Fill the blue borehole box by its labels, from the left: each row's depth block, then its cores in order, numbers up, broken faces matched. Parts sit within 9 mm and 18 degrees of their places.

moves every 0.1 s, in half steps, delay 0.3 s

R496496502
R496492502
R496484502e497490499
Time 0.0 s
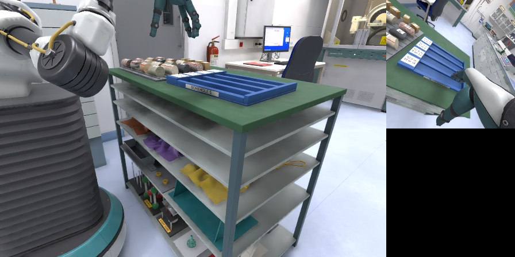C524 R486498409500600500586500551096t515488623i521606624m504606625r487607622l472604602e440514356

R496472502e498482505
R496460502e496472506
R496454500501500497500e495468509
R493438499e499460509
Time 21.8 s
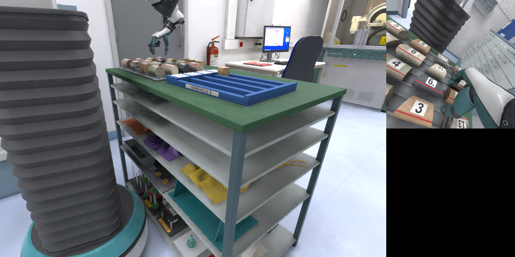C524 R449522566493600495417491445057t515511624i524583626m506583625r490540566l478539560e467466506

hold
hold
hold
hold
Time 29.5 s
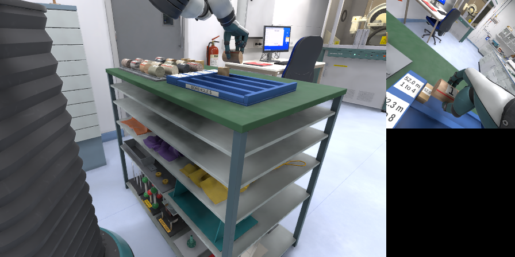C524 R542518476506600506575491565042t514518624i523575625m506576625r490543556l478542551e486475386

R497494499
hold
hold
hold
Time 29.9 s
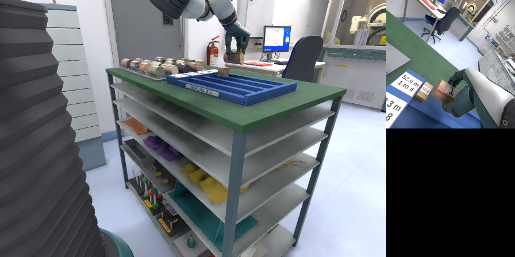C524 R543518477506600506576492565042t515518624i524575625m506576625r490543556l478542551e486475384

hold
hold
R498504496
R501514491499502498500
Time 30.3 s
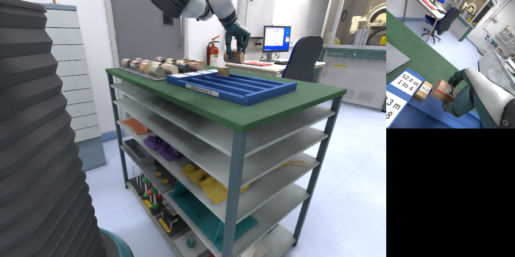C524 R543518476507600506576491565042t515518624i524575625m506576625r490543556l478542551e487475383

R500532489t504535489
R501544491499502498500
R498550496
R496544500
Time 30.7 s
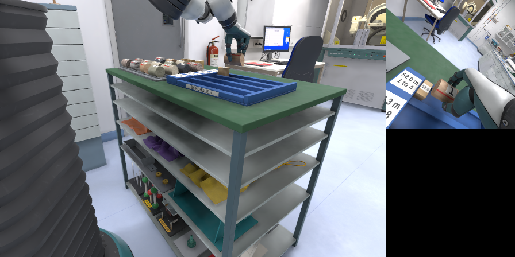C524 R543521475507600505576491564042t515518624i524575625m506576625r490543556l478542551e486475383

R494536502
R494526502
R493516503
R494508502
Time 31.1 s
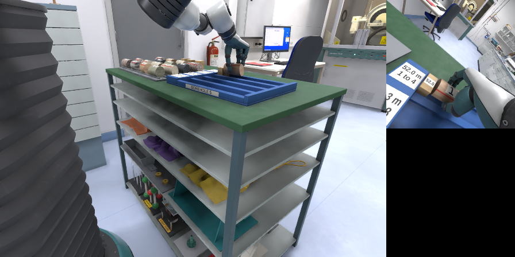C524 R544530475507600505576491564042t515518624i524575625m506575625r490543556l478542551e482480385

hold
hold
hold
R497498497t502519496i499491499m499491498
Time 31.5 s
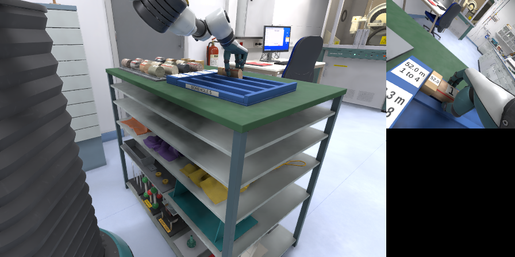C524 R543535476507600505576491564042t515518624i523575625m506575625r490543556l478542551e479482387

Rt501500500i500499500m500499500
Rt500498500i500502500m500502500
Rt500496500i500503500m500504500
Rt500494500i500504500m500504500r500499502l500499501
R497498499i500504500m500504500r500497503l501497503
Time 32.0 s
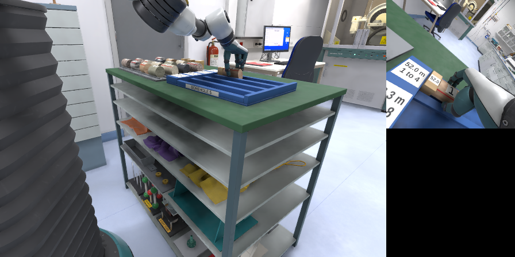C524 R543535476507600505576491564043t515518624i523577626m506576625r490543556l478542551e479482387

R497490499i500500499m500499500r500499505l500498505
R497476499i500498500m500498500r500499503
R493454503t499500500r500500502l500500502
R480432509t500502500r500500502l501500502
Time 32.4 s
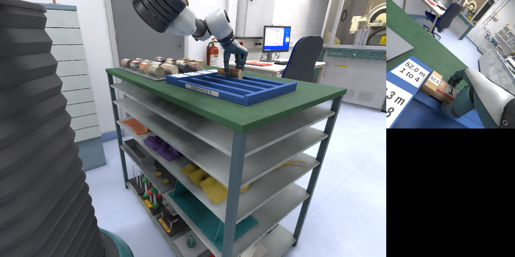C524 R543535476507600505576491564052t515514624i524581626m506581625r490542558l478540552e479482387

R455430521r500500502
R425444534t500502500r500500502
R402466546r500500502l500500502
R390482549r500500502
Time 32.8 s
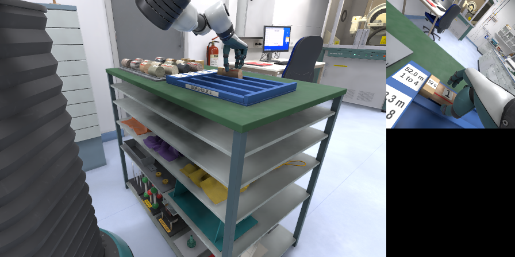C524 R542528476508600505576491564052t515512624i524579626m506579625r490541562l478539556e482480386

R387494546500502500500r500500502l500500502
R386500540
R385500536500502500500r500499501
R386500533500502500500
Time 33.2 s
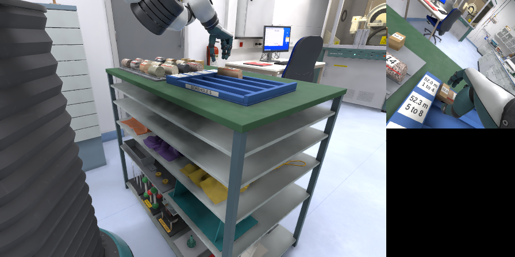C524 R525520484508600505576491564050t515514624i524579626m506579625r490541564l479539559e476485389

R383500532501504502500
R383500532
R385498531500504500500
R383498532
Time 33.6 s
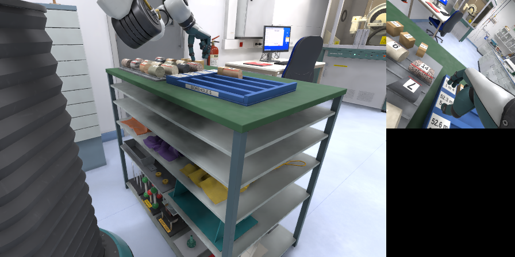C524 R504521491508600505577491563050t515514624i524579626m506579625r490540566l479539560e461493397

R383498532500502500500
R385498531501502502500
R386498529
R385500527
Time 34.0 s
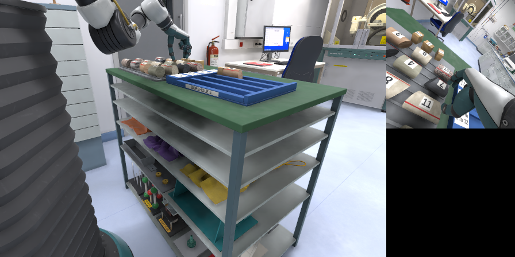C524 R482521498508600505579491561050t515514624i524579626m506579625r490540566l479539560e443498404

R393500524
R406500518
R425498512
R447496507500498500500
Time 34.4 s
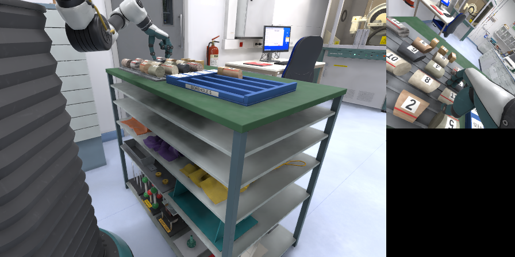C524 R460521504507600505580491560050t515514624i524579626m506579625r490540566l479539560e424498410

R469498504
R487498501
hold
hold
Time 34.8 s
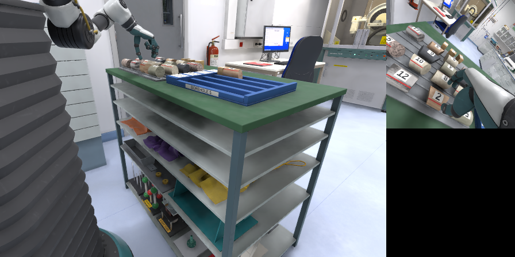C524 R444522507507600505579491560050t515514624i524579626m506579625r490540566l479539560e413496412

hold
R497508497t500498500i500502500m500502500
R497520497
R498536496
R498542496
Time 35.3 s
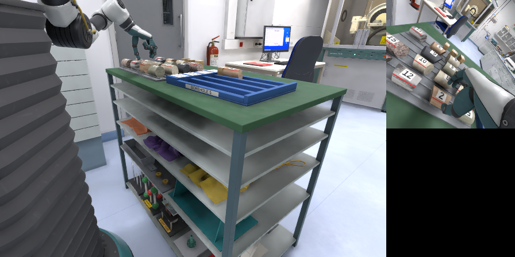C524 R443522507507600505579491561050t515514624i524579626m506579625r490540566l479539560e412496412

R498542496
R498534496
R499522498
R497512499
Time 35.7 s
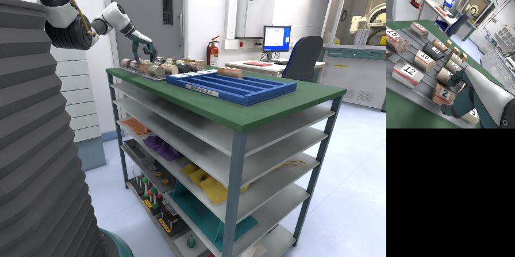C524 R443528507507600505579491561054t515512624i524581626m506581625r490540566l479539560e412497411

R497504499
hold
hold
hold
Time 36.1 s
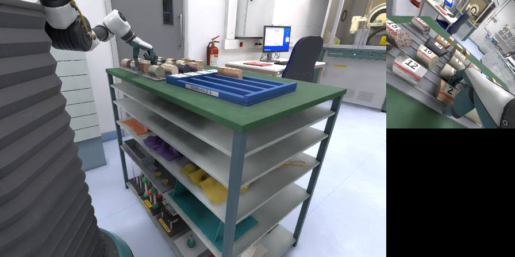C524 R443534507507600505579491561054t515512624i524581626m506581625r490540566l479539560e412498410

Rt500506500i500495500m500495500
hold
Ri500495500m500495500
Rt500499500i500499500m500499500
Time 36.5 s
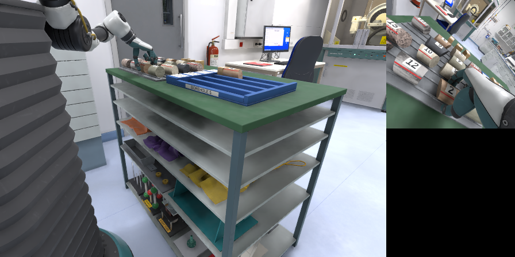C524 R443534507507600505579491561053t515512624i524581626m506581625r490540566l479539560e412498410

Rt501512498i499493499m500494498r500500499l500500499
Rt502527494i499487497m500488496r500500497l501500497
R497494497t503536490i498482496m500483495
R497480499r500500497l501501497
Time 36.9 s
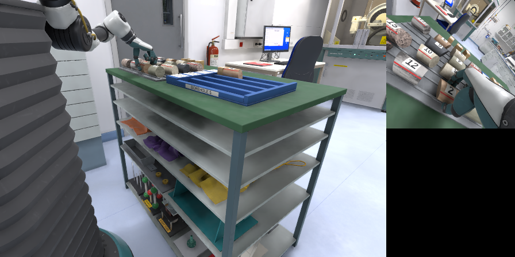C524 R443534507507600505579491561046t515516624i524577626m506577626r490540566l479539560e412498410

R499460498t503535489i498481496m499482495r500500497
R506426498i499481496r500500497l500500498
R517404495r500500497l500500498
R551408487500502500500
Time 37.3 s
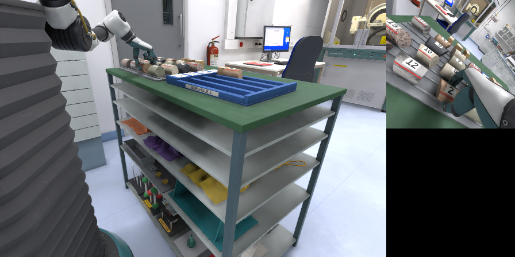C524 R443533507507600505579492560042t515518624i523575625m506576625r490540562l479540556e412498410

R586430477500502500500t503536488r500501497l500501498
R610460466
R618478461
R618492454r499501499l500501498
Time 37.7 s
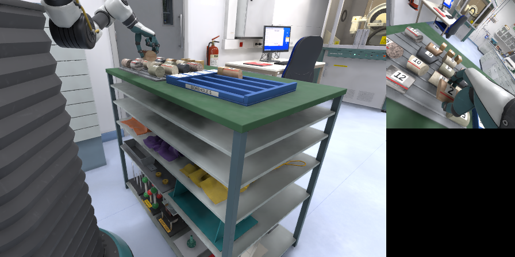C524 R449518505507600505580492560042t515518624i524575625m506575625r491540559l479540554e415497412

R615496453502498499500
R611500450502496499500
R611500450502494499500r500502499
R613500450499494498500
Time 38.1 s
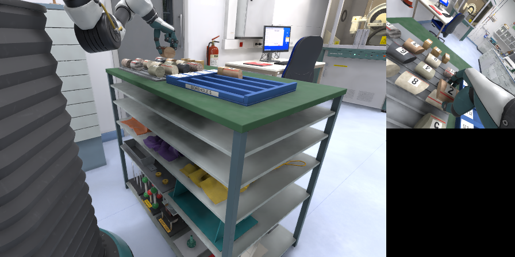C524 R472515498506600505580492560042t515519624i524575625m506576625r490541557l478541551e433498408

R616498451499494498500
R615498453499494498500
R616496455
R615494453500496500500
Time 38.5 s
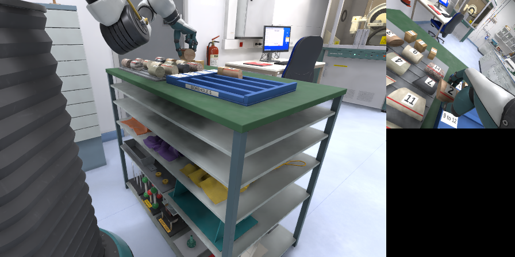C524 R494516489507600506577491563042t515519624i524575625m506576625r490543556l478542551e455497397

R615492453
R613494450
R613496448
R609498440500502500500
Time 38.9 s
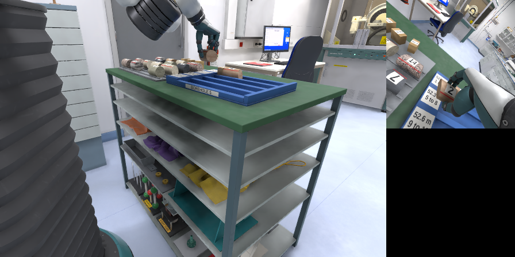C524 R517517481506600505575492566042t515519624i524575625m506576625r490543556l478542551e476486385

R604500438
R592500439
R577500446
R556496459501502497500
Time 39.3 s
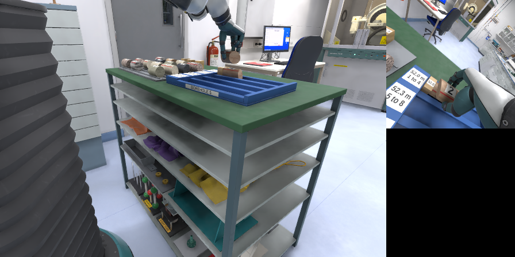C524 R539517471506600505575492565042t515519624i524575625m506576625r490543556l478542551e490472375

R536496472
R515494485
hold
hold
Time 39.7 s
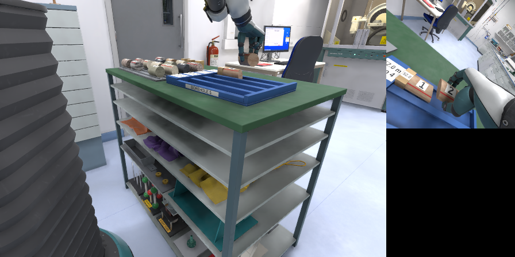C524 R554518462506600506576491565042t515519624i524575625m506576625r490543556l478542551e497460370

hold
hold
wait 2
R495492498
hold
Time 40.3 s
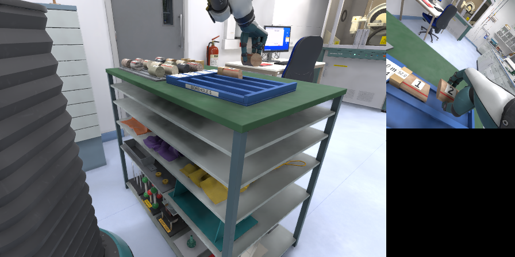C524 R555518461507600506576491565042t515519624i524575625m506576625r490543556l478542551e498458369

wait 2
R498504496
R497516497498502501500
R497534497
R496544500
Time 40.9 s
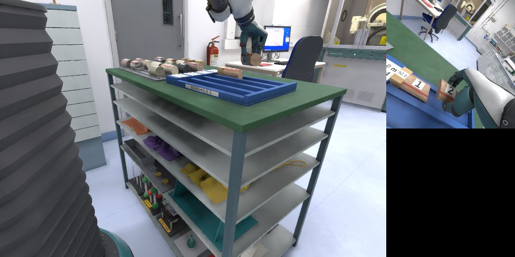C524 R555518461507600506576491565042t515519624i524575625m506576625r490543556l478542551e498458369

R496548500
R494544501
R492536501
R491526504
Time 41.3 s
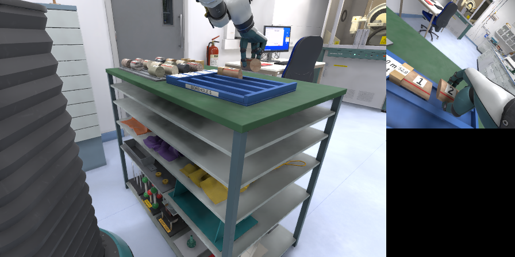C524 R555525461506600505576492564042t515519624i524575625m506576625r490543556l478542551e494466371

R493516503
R494508502
R496500500
hold
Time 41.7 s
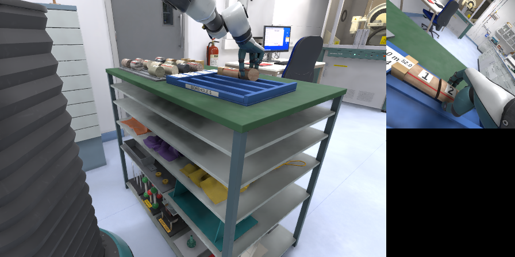C524 R554533461506600505576492564042t515519624i524575625m506576625r490543556l478542551e489473375

hold
hold
R497498499t502519496i499490498m500491498
Rt499500500i500499500m500499500
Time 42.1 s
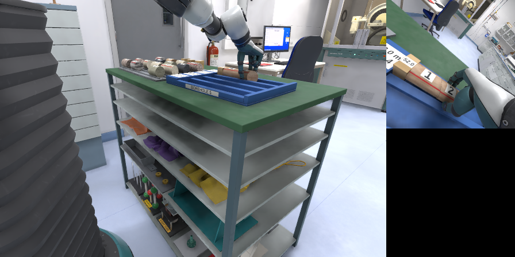C524 R554535462506600505576492564042t515519624i524575626m506576625r490543556l478542551e488475376

Rt500498500i500502500m500502500
Rt500496500i500504500m500504500
Rt500494500i500505500m500505500r500499502l500499501
Ri500504500r500497503l500498505
Rt501496500i499500500m500499500r500499505l500499504
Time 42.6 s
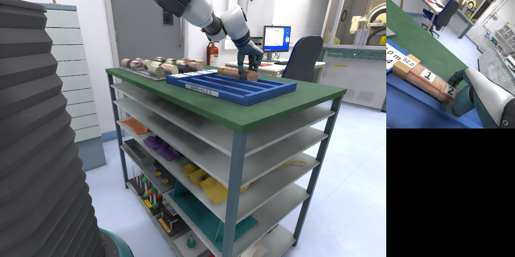C524 R554535462506600505576492564045t515517624i524577626m506577626r490543556l478542551e488475376

R497498497i500498500r500499503
R497490497r500500502l501499504
R497476497r500500502l501499504
R493454503500504500500t500501500r500500502
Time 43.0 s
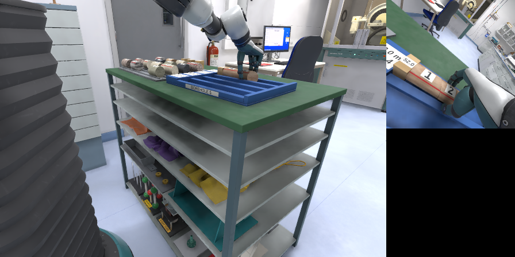C524 R554535462506600505576492564053t515513624i524582626m506581626r490541559l478540554e488475376

R486432513497514503500r500500502l500500502
R475430528496526506500t500502500r500500502
R461450547494542511500r500500502
R451474558494550516500r500500502
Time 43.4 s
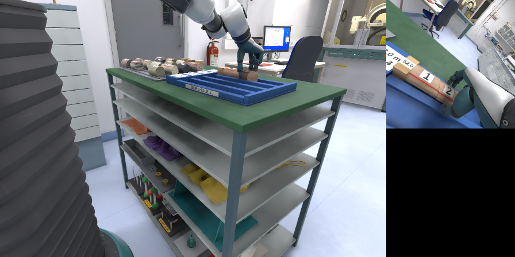C524 R554531462506600505577492563052t515512624i524580626m506580626r490541563l479539558e490473374

R445490565492554517500
R449496559493550514500
R458500544496538510500
R472498525497524508500
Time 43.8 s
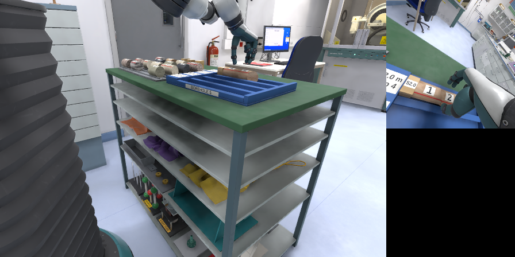C524 R548522469500600501590499543051t515514624i524580626m506579626r490541565l478539560e485476386

R484498509
hold
R497496497
hold
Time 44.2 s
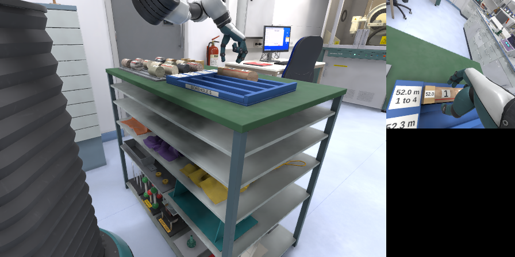C524 R540522478492600499598508518051t515514624i524580626m506579626r490541566l478539560e474477405

hold
B501500504
B505499515
B509497531
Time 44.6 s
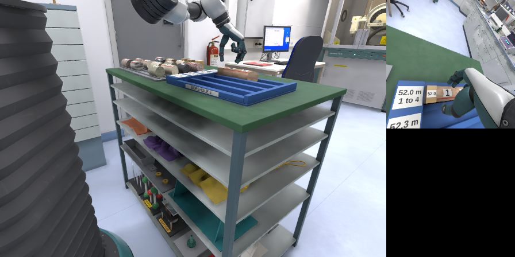C524 R539522479491600498598509517051t515514624i524580626m506579626r490541566l478539560e473477407

B514496545
B518495557
B521494566
B522494572
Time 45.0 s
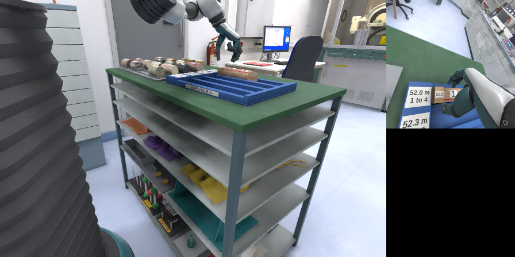C524 R534521487491600498597509521051t515514624i524580626m506579626r490541566l478539560e472477413

B522494575
B522495572
B520495567
B517496558
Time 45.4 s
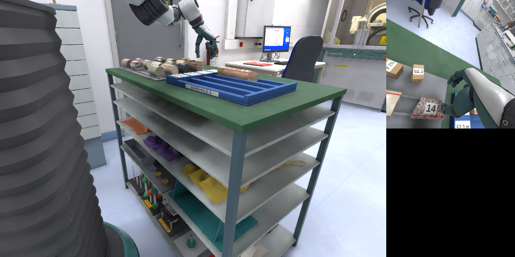C524 R510522523492600496592509539051t515514624i524580626m506579626r490541566l478539560e462477439

B514496547
B510497532
B505498517
hold
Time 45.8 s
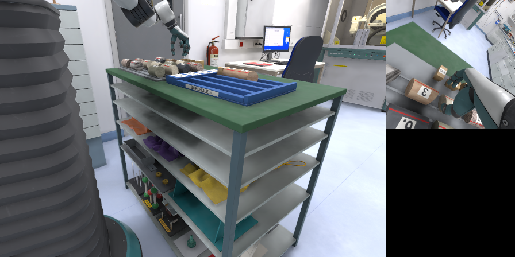C524 R477522556493600495582509556051t515514624i524580626m506579626r490541566l478539560e447477463

hold
hold
hold
hold
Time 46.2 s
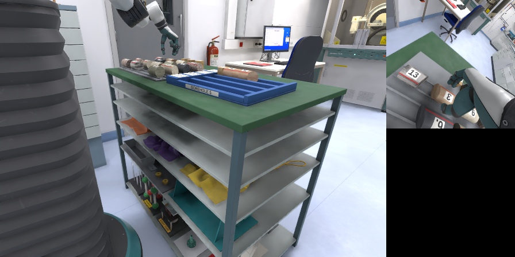C524 R465522564493600494579509561051t515514624i524580626m506579626r490541566l478539560e442477470

hold
hold
hold
R500496496t500499500i500501500m500501500
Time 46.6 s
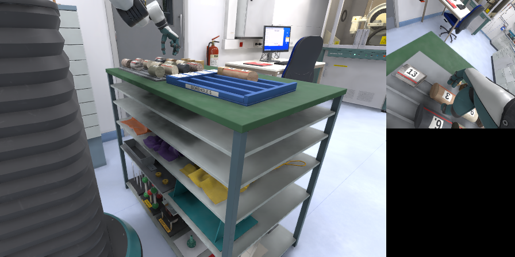C524 R466522564493600494579509561051t515514624i524580626m506579626r490541566l478539560e442477470

R503506492t500497500i500503500m500503500
R507518491
R509532490
R507540491
